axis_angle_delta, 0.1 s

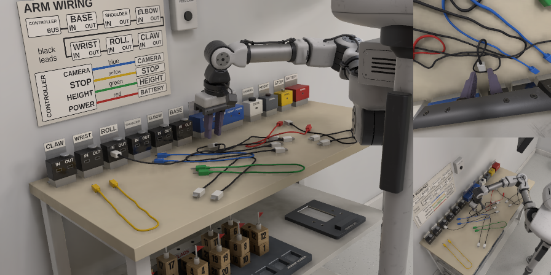R 713 51 51, 20 -1 -98, 4 100 -1, 25. Base. Camera -255 920 460, 72 -63 -31, -67 -74 -6

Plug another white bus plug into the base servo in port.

position: 0.3 0.0 -1.6; rotation: 0.06 1.00 -0.04 13.2; gripper: 2.8
base: 0.0 0.0 0.0
